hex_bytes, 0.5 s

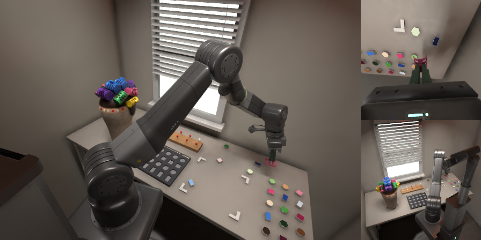R 453 548 551, 24 96 -13, 33 4 94, 6. Base. Camera 672, 4 56 83, 100 -6 0

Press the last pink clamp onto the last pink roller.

B3B62B35F906820730FFF800800800
